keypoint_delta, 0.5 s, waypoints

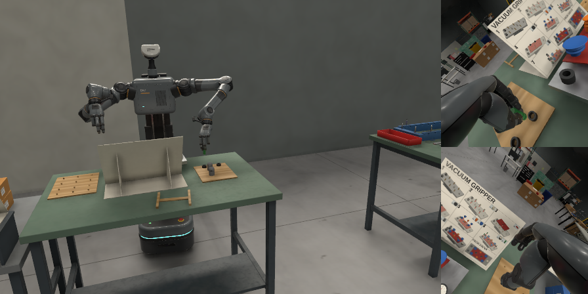R -651 390 1693, 1 100 0, 30 -1 -96, 61, tips 17 8 124, 27 85 125, 6 85 125, -13 40 67. L -119 564 1860, 0 100 -1, 10 1 99, 6, tips 17 -34 123, 24 -56 125, 6 -57 126, -14 -43 56. Base. Camera 692, -1 29 96, 100 4 0

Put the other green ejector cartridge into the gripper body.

R499500500502500496500500504t500499500i500501500m500500500r500500499 L392464495500500492498500506t501485495i500506498m500509496r500500500 B500500500
